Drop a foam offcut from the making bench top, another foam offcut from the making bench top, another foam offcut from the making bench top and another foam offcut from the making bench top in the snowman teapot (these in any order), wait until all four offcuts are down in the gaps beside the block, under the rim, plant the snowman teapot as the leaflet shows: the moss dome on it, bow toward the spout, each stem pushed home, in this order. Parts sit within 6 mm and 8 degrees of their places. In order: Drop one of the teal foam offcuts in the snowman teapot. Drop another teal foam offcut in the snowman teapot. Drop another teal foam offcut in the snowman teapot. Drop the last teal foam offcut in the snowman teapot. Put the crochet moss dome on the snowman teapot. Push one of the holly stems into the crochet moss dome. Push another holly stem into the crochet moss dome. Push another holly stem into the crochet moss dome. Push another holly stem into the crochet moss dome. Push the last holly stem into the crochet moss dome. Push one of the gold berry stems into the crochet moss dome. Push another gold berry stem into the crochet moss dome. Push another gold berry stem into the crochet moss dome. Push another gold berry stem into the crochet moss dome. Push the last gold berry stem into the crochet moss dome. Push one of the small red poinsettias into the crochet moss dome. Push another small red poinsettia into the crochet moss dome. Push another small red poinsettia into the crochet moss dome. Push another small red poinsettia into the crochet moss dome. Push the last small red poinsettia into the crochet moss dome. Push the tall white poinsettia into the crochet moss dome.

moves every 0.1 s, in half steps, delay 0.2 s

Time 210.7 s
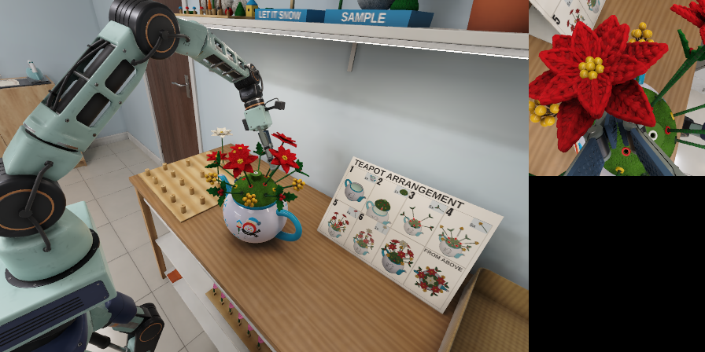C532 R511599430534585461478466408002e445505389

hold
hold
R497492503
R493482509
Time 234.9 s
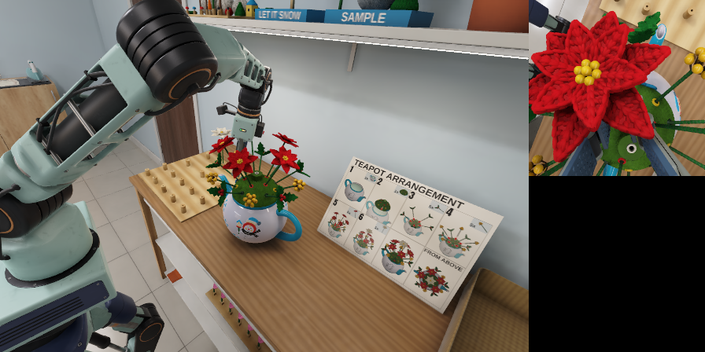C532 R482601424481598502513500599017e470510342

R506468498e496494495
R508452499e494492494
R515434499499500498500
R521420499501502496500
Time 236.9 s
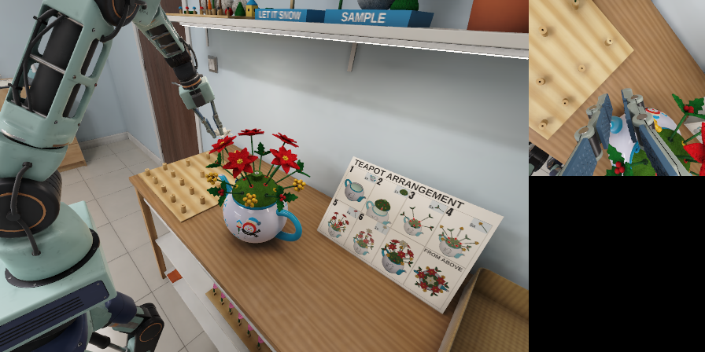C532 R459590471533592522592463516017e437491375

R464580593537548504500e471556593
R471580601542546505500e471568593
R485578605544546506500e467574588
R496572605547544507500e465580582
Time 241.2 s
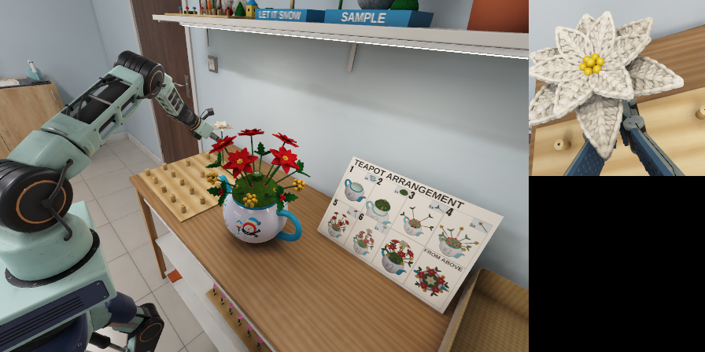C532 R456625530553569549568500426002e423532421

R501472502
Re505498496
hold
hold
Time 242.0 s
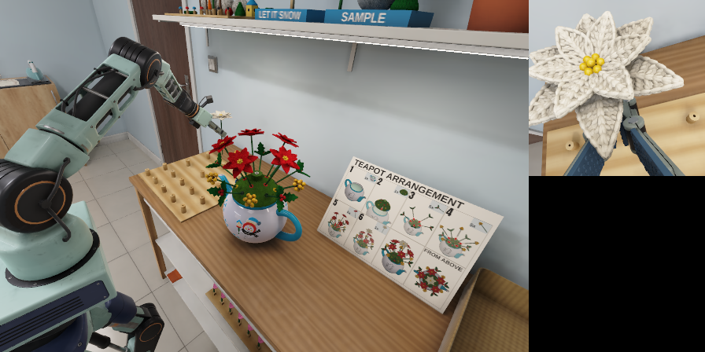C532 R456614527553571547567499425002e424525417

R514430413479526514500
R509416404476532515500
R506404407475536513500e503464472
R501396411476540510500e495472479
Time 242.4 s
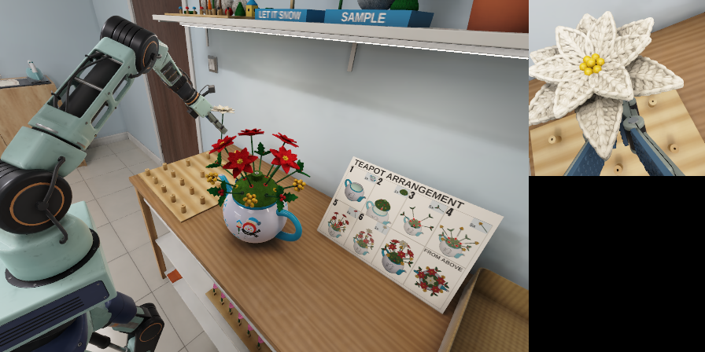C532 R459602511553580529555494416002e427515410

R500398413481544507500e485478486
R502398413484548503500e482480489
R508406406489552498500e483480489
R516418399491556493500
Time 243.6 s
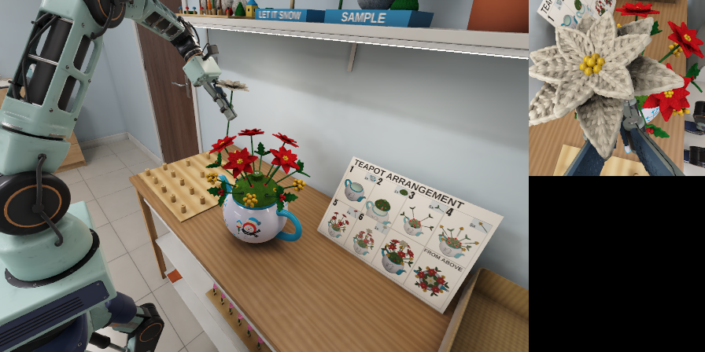C532 R477565446556574463456489411002e424493388

R535524450503514490500
R530520458503510490500
R520514472502506493500
R513510483501504497500
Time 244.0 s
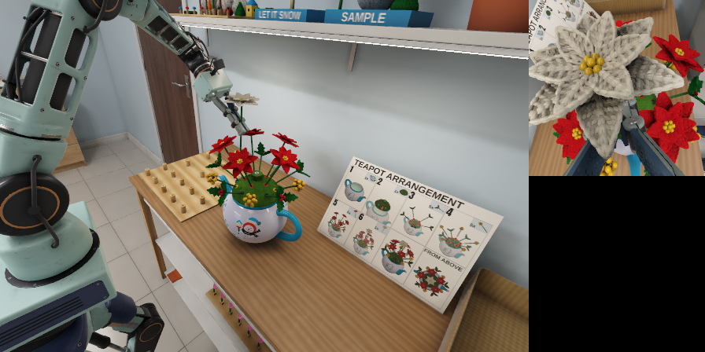C532 R486570433558570459444497417002e425490383

hold
R501500497
hold
R500500500
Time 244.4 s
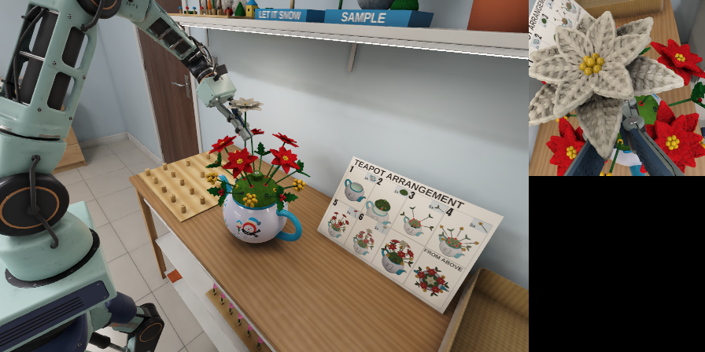C532 R489572429559569458442499418002e426489381

R502500499
R512500492
R522502484
R529502479502500499500
R529500479
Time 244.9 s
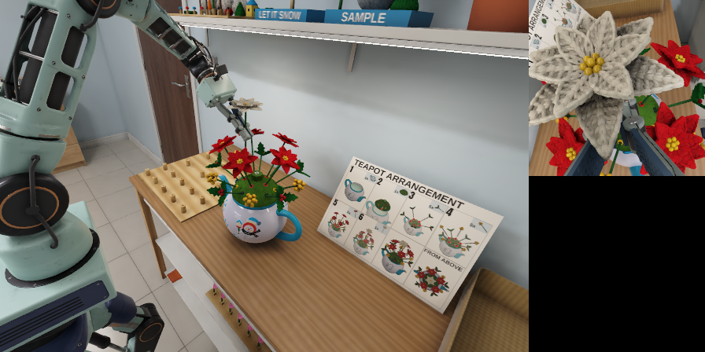C532 R490572428559569458442499418002e426489381

R526500483
R522502484
R516502490
R509502495
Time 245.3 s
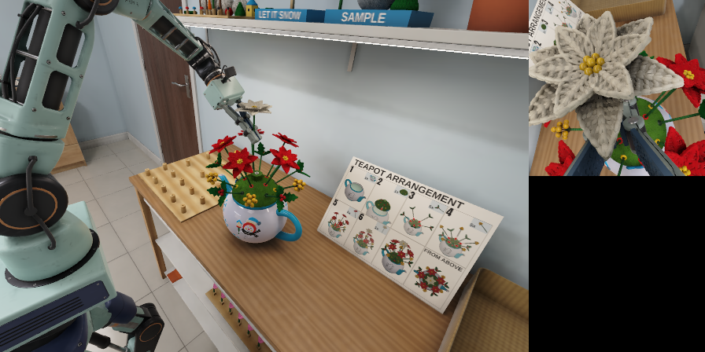C532 R496573424559569458442500418002e427488378

R503506497
R499512498
R500510500
R500508500
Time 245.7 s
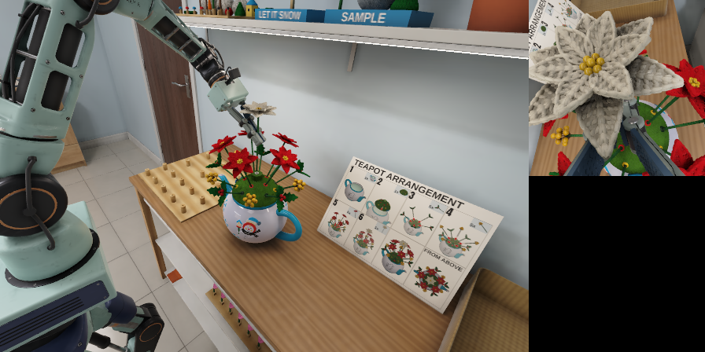C532 R498573422559569458442500418002e427488378

R500506500
R500504500
R500504500
R500506500
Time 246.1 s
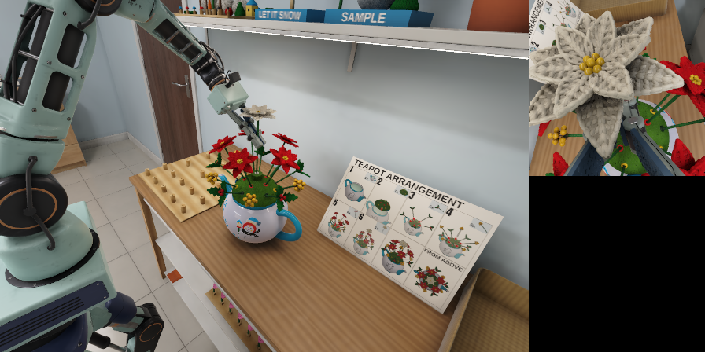C532 R498575422559569458442500418002e428488378

R500512500
R500518500
R500522500
R499522503
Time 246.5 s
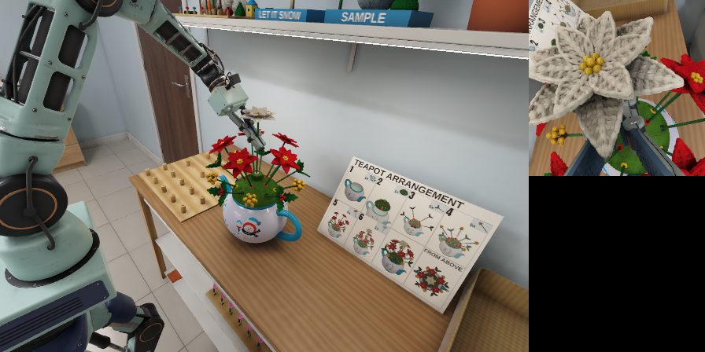C532 R498577422559569458442500418002e428489379

R499518503
R501514502
hold
hold
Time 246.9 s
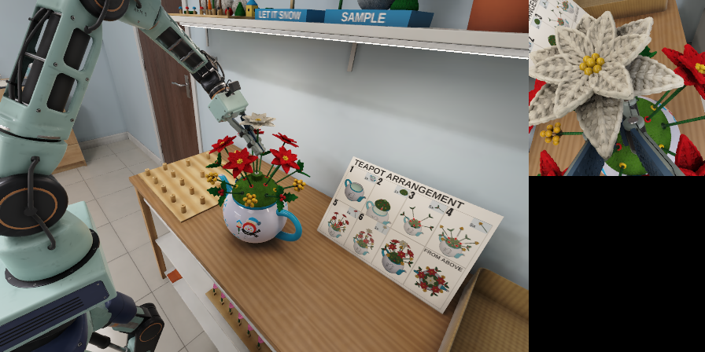C532 R498581423559569458442500418002e429490381

hold
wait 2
R499498503
hold
hold
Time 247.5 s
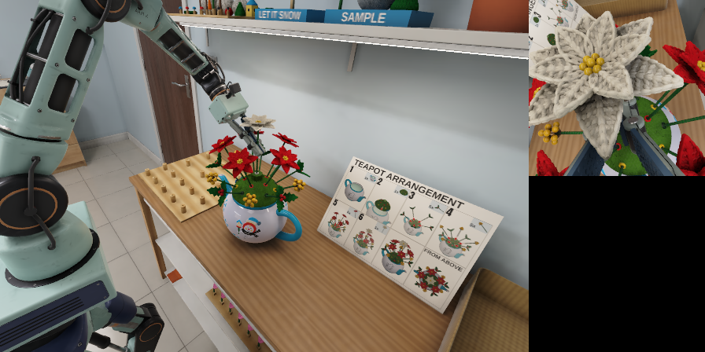C532 R498582423559569458442500418002e429490381

R499500503502500499500
hold
hold
hold
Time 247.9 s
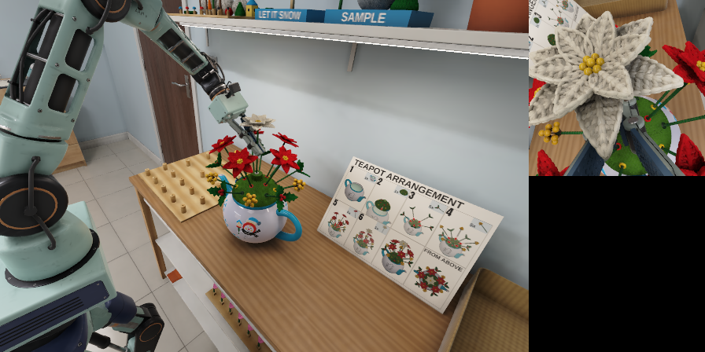C532 R498582423559569458442500418002e429490381

R500500500500500500511
hold
R500500500
hold
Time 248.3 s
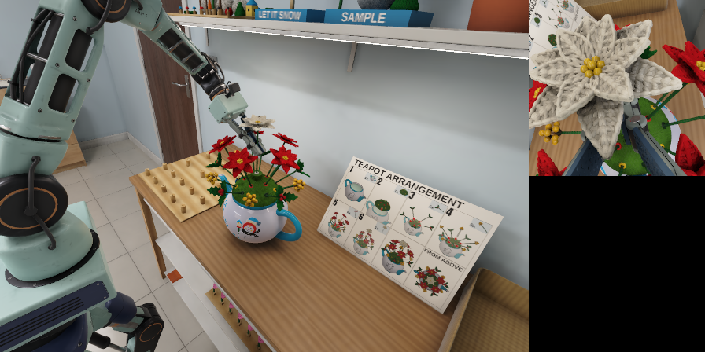C532 R498582423559569458442500418012e429490381

R498498501
R493492505
R486484509
R478474516
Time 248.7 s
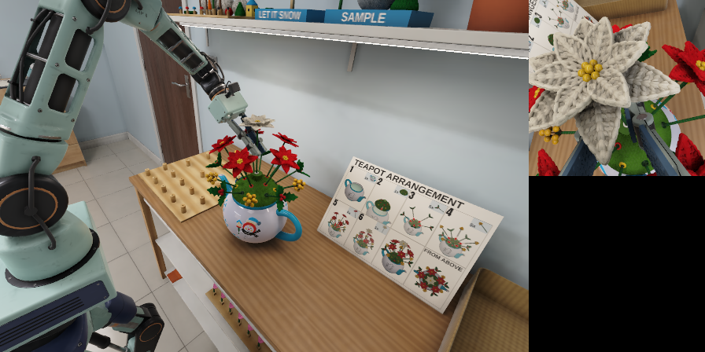C532 R498582423559569458442500418017e429490381

R469464521
R462456526
R459448527
R459440529e489496499
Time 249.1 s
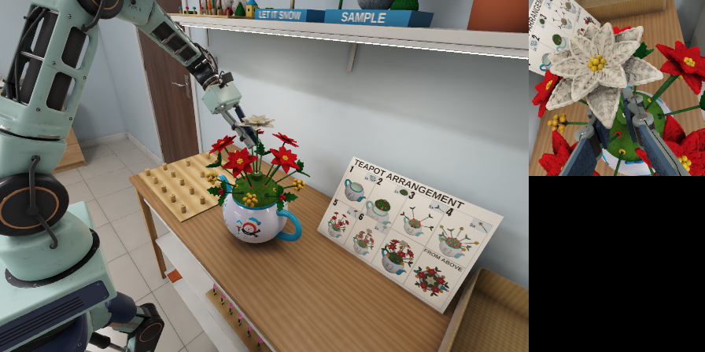C532 R492575427559569458442500418017e427489381

R459434529
R464426525
R464422525
R469426521
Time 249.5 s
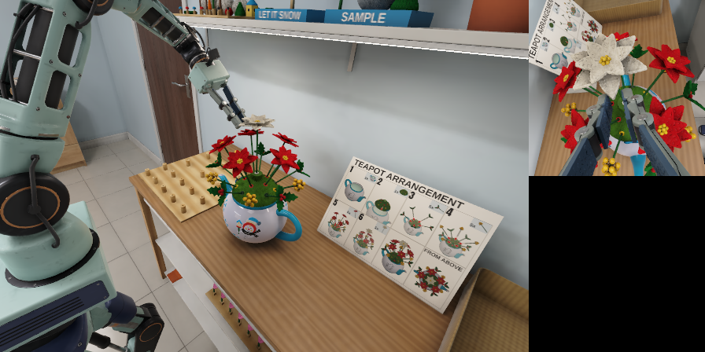C532 R483561434559569458442500418017e423488381

R474436517
R483456512
R489474506
R497488503
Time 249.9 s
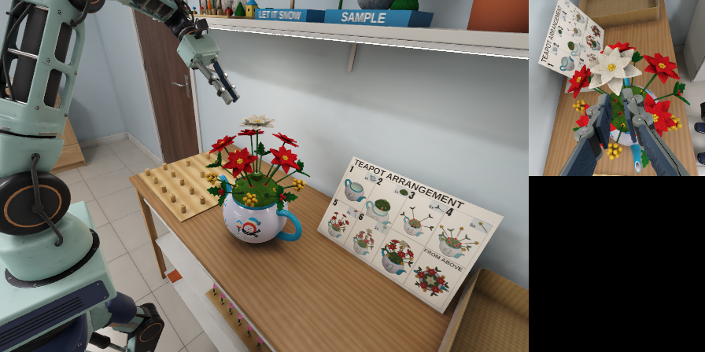C532 R477546438559569458442500418017e420487381

hold
hold
hold
hold
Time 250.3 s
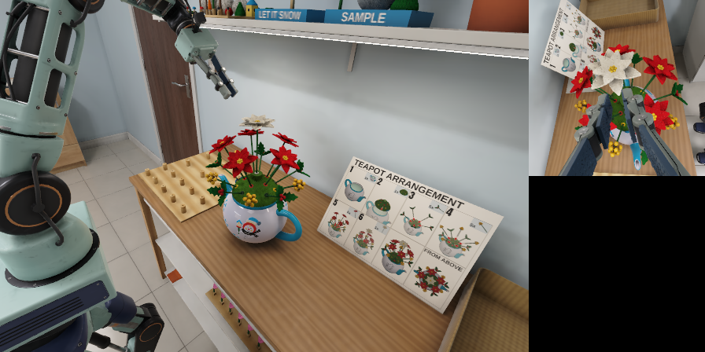C532 R476544439559569458442500419017e419488382

hold
hold
hold
hold
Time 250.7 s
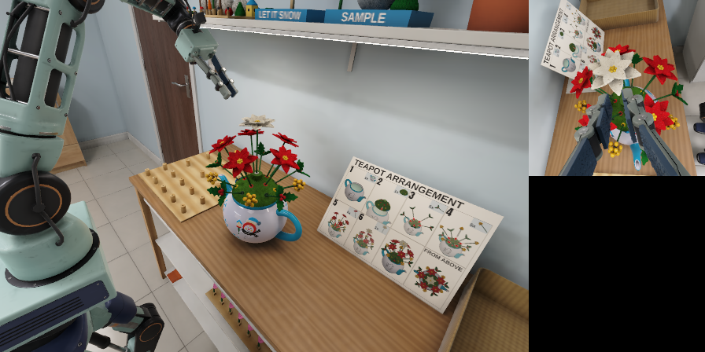C532 R476544439559569458442500419017e419488382

hold
hold
hold
hold
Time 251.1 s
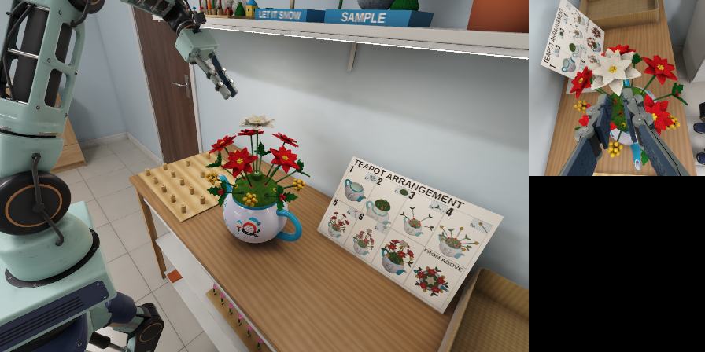C532 R476544439559569458442500419017e419488382

hold
hold
hold
hold
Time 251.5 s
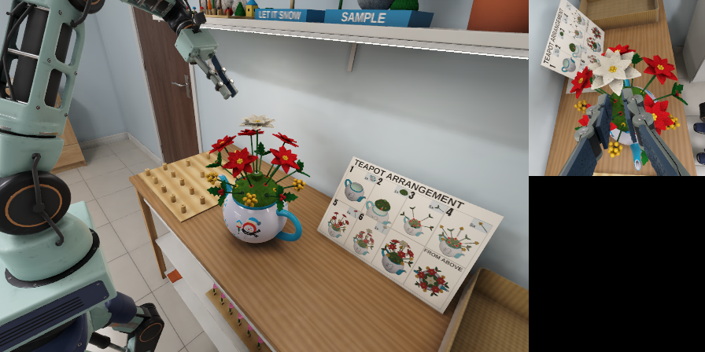C532 R476544439559569458442500419017e419488382

hold
hold
hold
hold
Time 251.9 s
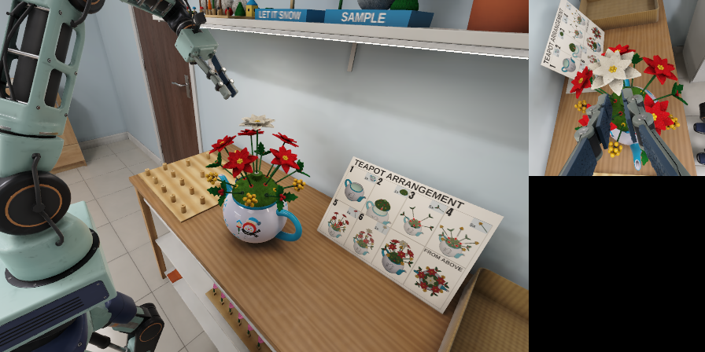C532 R476544439559569458442500419017e419488382

done
